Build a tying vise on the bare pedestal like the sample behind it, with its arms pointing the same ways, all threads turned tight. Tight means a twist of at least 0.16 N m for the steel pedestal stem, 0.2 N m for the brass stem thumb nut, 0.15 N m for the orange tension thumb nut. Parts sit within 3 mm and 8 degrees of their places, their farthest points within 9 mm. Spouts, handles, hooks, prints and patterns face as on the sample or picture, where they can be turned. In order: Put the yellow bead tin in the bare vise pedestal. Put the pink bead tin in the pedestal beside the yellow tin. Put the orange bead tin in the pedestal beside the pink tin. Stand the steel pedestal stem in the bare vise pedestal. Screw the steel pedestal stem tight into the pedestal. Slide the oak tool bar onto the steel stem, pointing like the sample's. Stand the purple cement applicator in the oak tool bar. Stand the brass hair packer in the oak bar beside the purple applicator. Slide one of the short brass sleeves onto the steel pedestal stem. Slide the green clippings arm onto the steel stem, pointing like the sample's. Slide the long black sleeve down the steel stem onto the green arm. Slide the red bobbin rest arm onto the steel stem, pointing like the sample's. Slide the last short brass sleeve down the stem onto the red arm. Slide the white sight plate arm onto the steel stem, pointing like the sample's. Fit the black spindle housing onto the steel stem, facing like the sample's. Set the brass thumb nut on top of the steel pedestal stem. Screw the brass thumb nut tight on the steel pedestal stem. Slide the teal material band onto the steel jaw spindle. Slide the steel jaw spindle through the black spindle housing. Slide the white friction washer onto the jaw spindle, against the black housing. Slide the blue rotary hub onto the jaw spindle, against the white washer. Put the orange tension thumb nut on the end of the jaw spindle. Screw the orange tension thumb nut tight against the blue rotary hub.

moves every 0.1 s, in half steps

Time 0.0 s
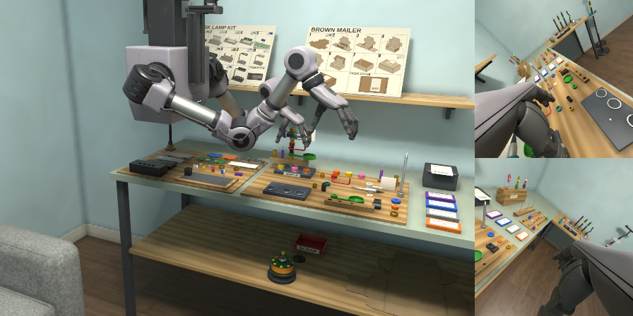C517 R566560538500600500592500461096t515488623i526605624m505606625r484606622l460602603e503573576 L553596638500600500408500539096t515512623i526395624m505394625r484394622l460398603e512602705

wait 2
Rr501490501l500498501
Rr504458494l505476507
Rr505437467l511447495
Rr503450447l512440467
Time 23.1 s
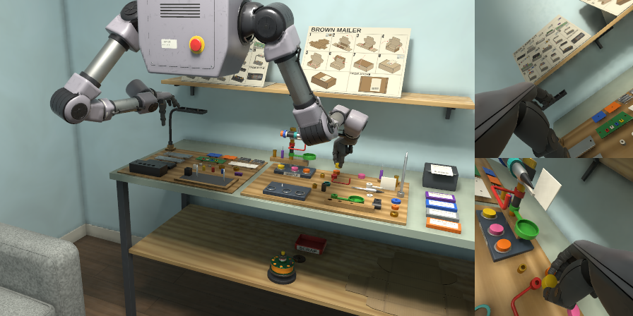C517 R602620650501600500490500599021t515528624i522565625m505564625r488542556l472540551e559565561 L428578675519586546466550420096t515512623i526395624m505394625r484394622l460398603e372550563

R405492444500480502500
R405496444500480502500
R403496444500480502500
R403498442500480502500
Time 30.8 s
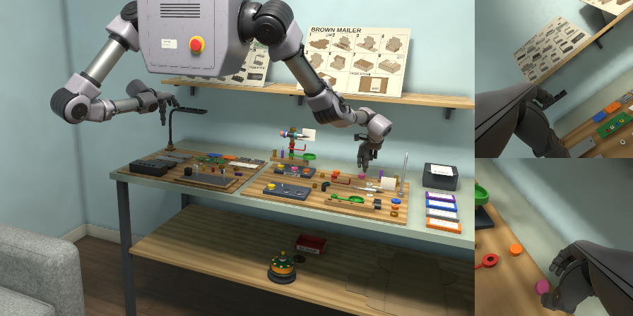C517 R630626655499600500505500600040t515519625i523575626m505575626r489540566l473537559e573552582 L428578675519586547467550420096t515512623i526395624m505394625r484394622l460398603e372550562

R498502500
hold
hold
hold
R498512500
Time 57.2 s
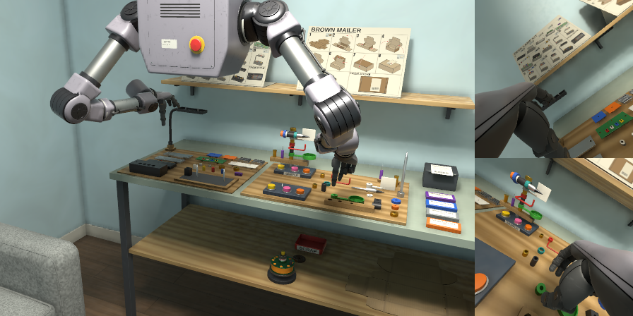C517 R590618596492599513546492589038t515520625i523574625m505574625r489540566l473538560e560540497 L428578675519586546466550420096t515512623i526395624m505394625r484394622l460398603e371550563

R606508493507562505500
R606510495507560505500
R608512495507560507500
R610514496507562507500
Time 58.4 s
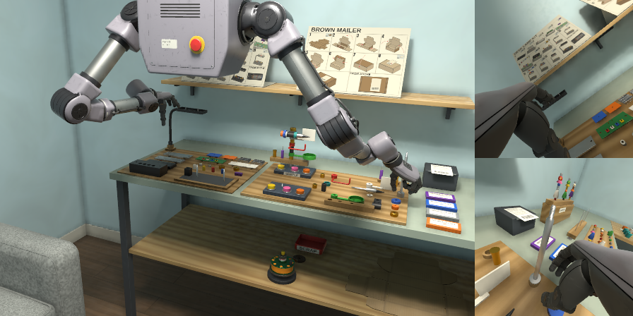C517 R650627598506595532598500482038t515520625i523574625m505574625r489540566l473538560e567557531 L428578675519586547467550420096t515512623i526395624m505394625r484394622l460398603e372550562

hold
hold
hold
R500500502
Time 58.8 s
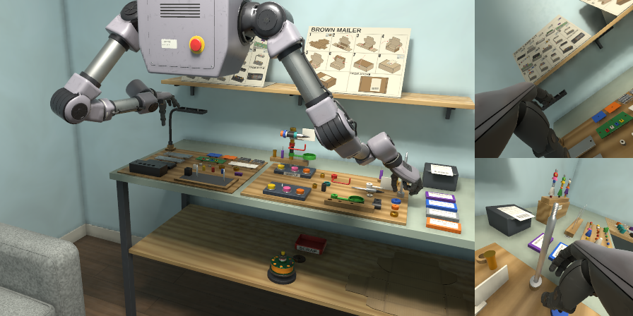C517 R651627599507595532597500478038t515520625i523574625m505574625r489540566l473538560e567558533 L428578675519586547467550420096t515512623i526395624m505394625r484394622l460398603e372550562

hold
hold
hold
R502508512
R503518525
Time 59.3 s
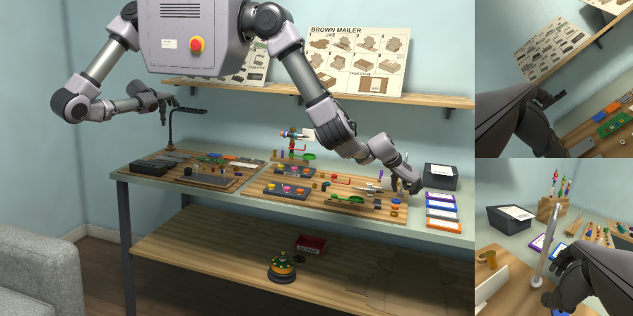C517 R651628599507595532597500478038t515520625i523574625m505574625r489540566l473538560e567559535 L428578675519586546466550420096t515512623i526395624m505394625r484394622l460398603e372550562

R504518529
R503516523
R505514519
R503514519
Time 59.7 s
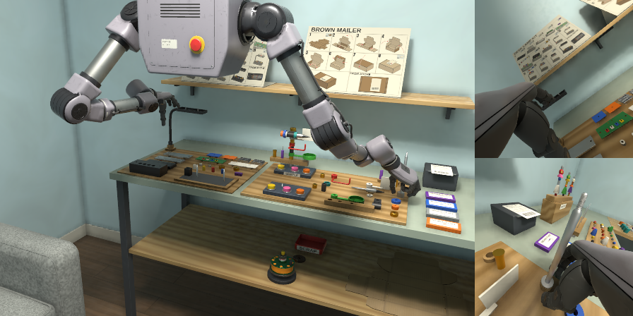C517 R652632605507595532597500478038t515520625i523574625m505574625r489540566l473538560e566561542 L428578675519586547467550420096t515512623i526395624m505394625r484394622l460398603e372550562

hold
hold
hold
R500500500
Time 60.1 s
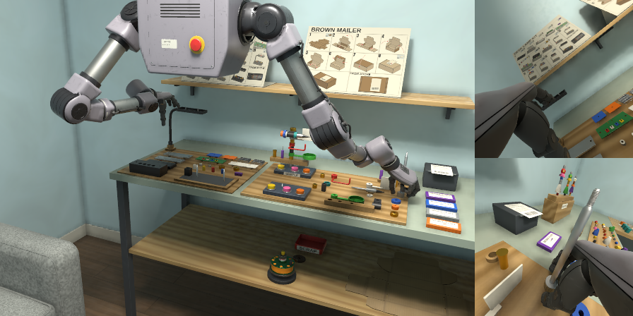C517 R652633606507595532597500478038t515520625i523574625m505574625r489540566l473538560e565561545 L428578675519586547467550420096t515512623i526395624m505394625r484394622l460398603e372550562

Rt500502500i500499500m500499500
Rt500506500i500495500m500495500
hold
Rt500505500i500495500m500495500
Rt500505500i500495500m500495500
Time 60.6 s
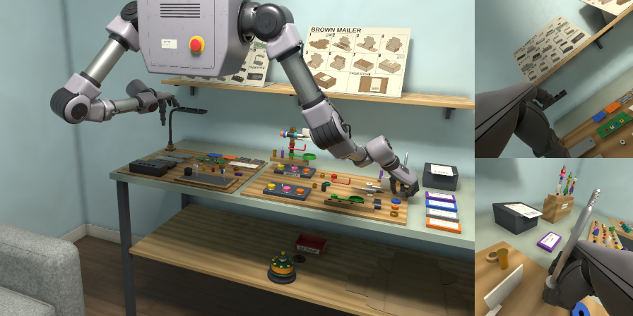C517 R652633606507595532597500478027t515526625i522569625m505568625r489540566l473538560e565561545 L428578675519586547466550420096t515512623i526395624m505394625r484394622l460398603e372550562

Rt500505500i500495500m500495500
Rt500505500i500495500m500495500
Rt500500499i500495500m500495500
Rt500502499i500499500m500499500
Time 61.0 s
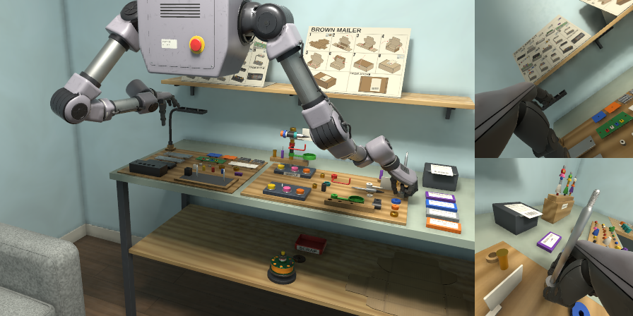C517 R652632606507595532597500478020t515528625i522563626m505563626r489540566l473538560e565561545 L428578675519586546466550420096t515512623i526395624m505394625r484394622l460398603e372550562

Rt501510497i500497499m500497498r500500499l500500499
Rt502519495i500495498m500494497r500500497l500500497
Rt502522493i499491497m500491496
Rr500500497l500500498
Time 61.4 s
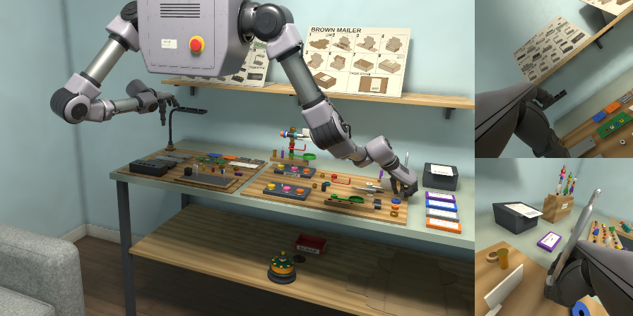C517 R652633606507595532597500478017t515531624i522564625m505564625r489540563l473538557e565561545 L428578675519586547466550420096t515512623i526395624m505394625r484394622l460398603e372550562

Rr500500497l500500498
Rl500500498
Ri499490497r500500497l500500498
hold
R500498500r500501497l500501498
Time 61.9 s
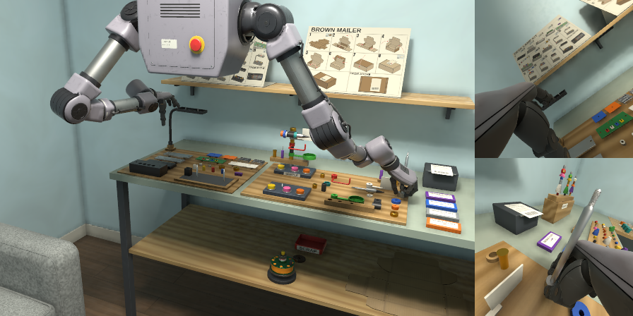C517 R652633606507595532597500478017t515531624i522564625m505564625r489540559l473538554e565561545 L428578675519586547466550420096t515512623i526395624m505394625r484394622l460398603e372550562

R500484500
R500468500500496500500
R496458501500480500500t502519494m500490496r500501499l500501498
R488458502500462500500
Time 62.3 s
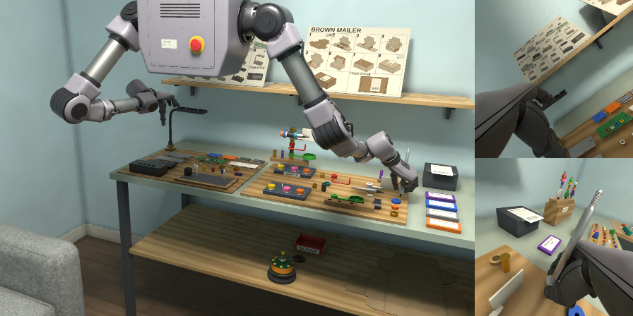C517 R651627606506595532599500483017t515531624i522564625m505564625r488541557l473539552e567560540 L428578675519586547466550420096t515512623i526395624m505394625r484394622l460398603e372550563

R473464504500442500500
R460472508500430500500r500501499l500501499
R454478510500424500500
R452480511502422500500
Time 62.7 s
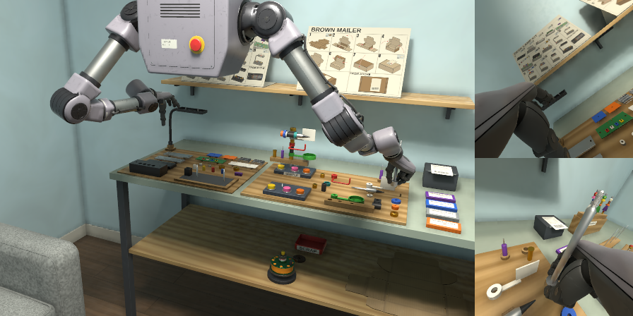C517 R643622608491595531596500529017t515531624i522564625m505564625r488542556l472540551e571553527 L428578675519586546466550420096t515512623i526395624m505394625r484394622l460398603e371550563

R454480512502424500500
R456480512502428500500
R458482512500428502500
R460484510500430502500
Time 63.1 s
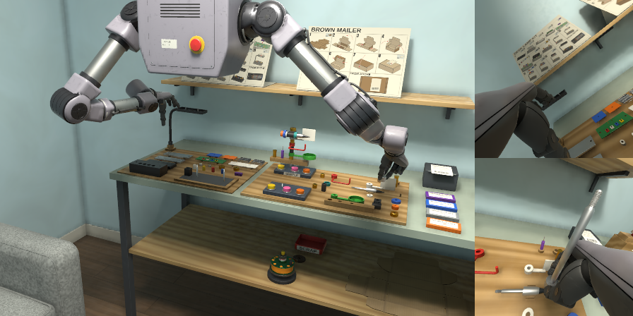C517 R633618609477595522568500573017t515531624i522564625m505564625r488543556l472540551e579543522 L428578675519586546466550420096t515512623i526395624m505394625r484394622l460398603e372550563

R466484511502436500500
R473488508502444500500
R485492506500466502500
hold
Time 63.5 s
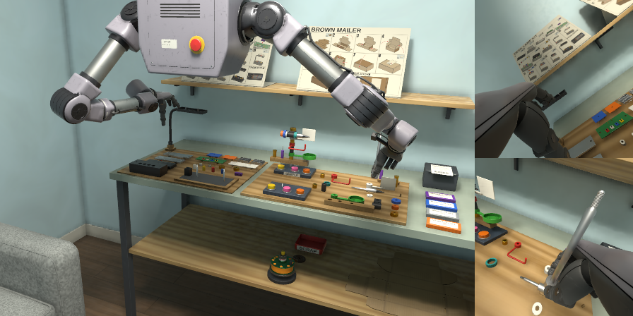C517 R627616611470595513537499593017t515531624i522564625m505564625r488543556l472540551e584539525 L428578675519586547466550420096t515512623i526395624m505394625r484394622l460398603e372550562

hold
hold
B497501503
B488506511
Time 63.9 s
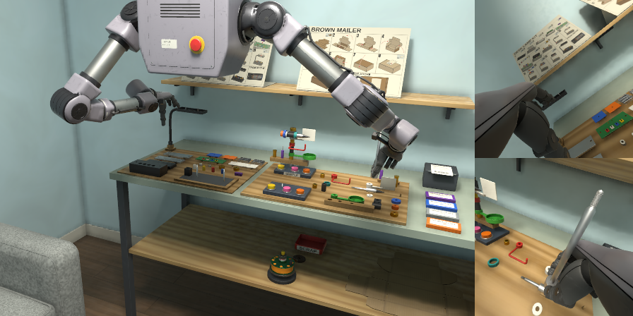C517 R627616611469594512536500593017t515531624i522564625m505564625r488543556l472540551e585539526 L428578675519586547467550420096t515512623i526395624m505394625r484394622l460398603e371550562

B476511524
B463517536
B452521546
B445524553
